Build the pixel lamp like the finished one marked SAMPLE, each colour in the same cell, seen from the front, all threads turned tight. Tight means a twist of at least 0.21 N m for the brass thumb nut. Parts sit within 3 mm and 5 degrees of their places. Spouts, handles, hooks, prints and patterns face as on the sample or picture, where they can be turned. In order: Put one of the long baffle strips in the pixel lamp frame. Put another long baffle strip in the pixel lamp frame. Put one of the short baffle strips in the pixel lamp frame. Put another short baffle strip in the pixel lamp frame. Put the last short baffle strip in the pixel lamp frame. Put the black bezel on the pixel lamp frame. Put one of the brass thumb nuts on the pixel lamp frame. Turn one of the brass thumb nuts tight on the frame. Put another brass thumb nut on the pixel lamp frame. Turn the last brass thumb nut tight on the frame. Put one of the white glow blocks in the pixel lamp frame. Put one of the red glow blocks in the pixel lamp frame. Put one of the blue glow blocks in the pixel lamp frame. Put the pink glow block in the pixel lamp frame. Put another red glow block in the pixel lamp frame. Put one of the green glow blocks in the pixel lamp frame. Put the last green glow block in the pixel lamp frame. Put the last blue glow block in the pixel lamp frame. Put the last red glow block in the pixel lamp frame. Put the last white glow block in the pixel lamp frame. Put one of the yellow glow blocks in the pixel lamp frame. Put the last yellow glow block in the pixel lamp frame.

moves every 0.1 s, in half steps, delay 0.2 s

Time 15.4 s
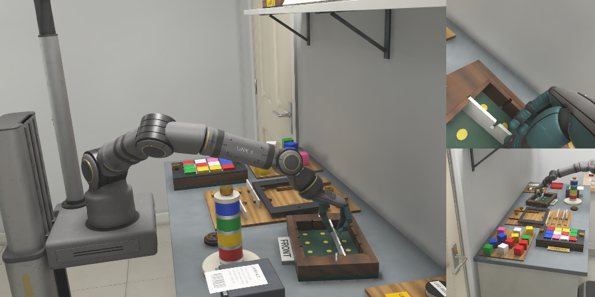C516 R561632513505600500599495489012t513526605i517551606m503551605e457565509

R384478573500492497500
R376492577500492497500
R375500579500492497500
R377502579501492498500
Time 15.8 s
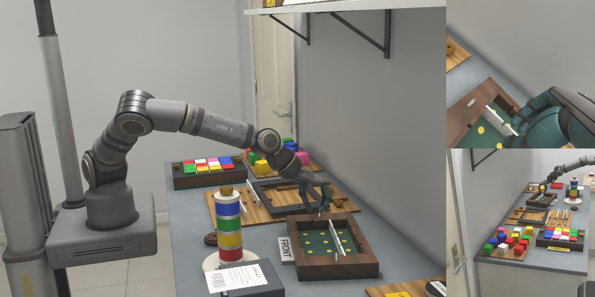C516 R548621522508600500599492492013t513526605i517553605m503552605e445549512

R389502577501492498500
R401500576502492497500
R421502566501494498500
R447504548501496498500
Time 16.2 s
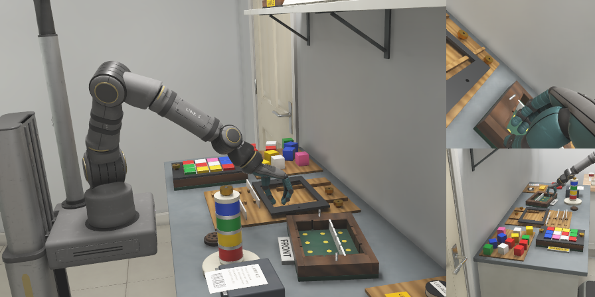C516 R526621535511599500599489497013t513527605i517553605m503552605e430534526

R472504531500496500500
R486500522
R487500521
R486498519501498498500
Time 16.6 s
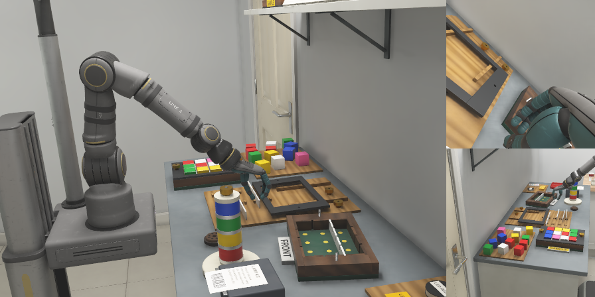C516 R515621545512599500599488500013t513527605i517553605m503552605e422529541

R485500521
R486500519e485498517
R486500522500498500500e487498518
R485500521500498500500e486498519
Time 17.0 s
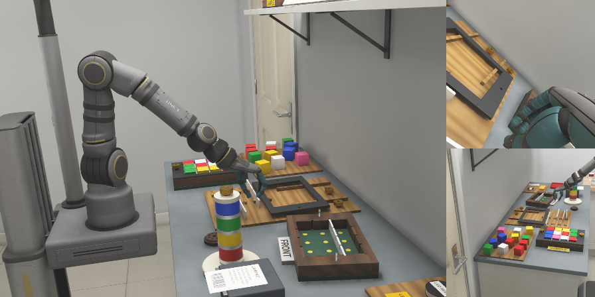C516 R513621549513599501599487501013t513527605i517553605m503552605e420529543

R485500524e486498519
R486502522501498498500e486500522
R487502528501496498500e487500528
R489502532e489500532
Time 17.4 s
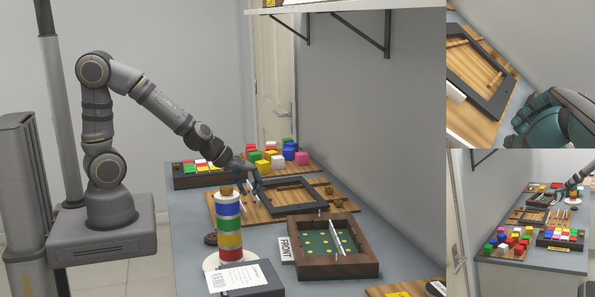C516 R510621552513599501599487502013t513527605i517553605m503552605e417528546

R490502537500496500500e490500530
R492502541500496497500e490502530
R492500541e490502527
R492500541500496497500e489502529
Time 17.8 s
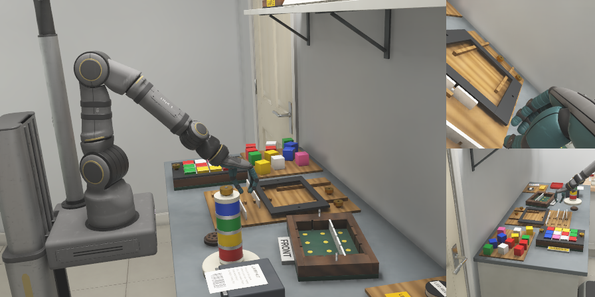C516 R508621558514599501599486503013t513527605i517553605m503552605e415529552

R491500546501496498500e490502527
R500500564501494498500e496506539
R510498587501492496500
R519498609501492496500
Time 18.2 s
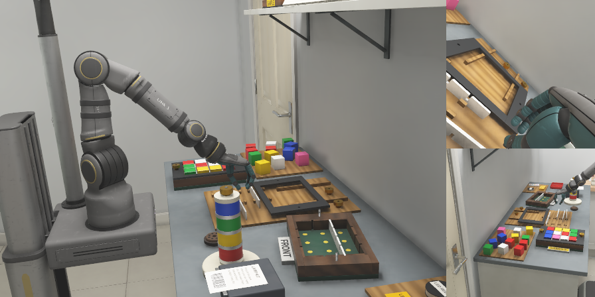C516 R506621565516599501599484506013t513527605i517553605m503552605e413529557

R526500626501490496500
R531506630501490496500
R530520621501488496500
R523536594
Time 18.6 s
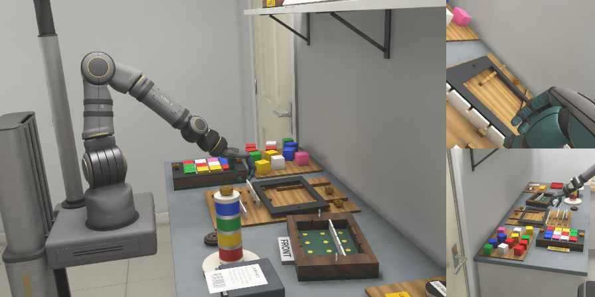C516 R509620583518598502598482510013t513527605i517553605m503552605e413531568

R513546557501494498500
R505542524
R502526504
hold
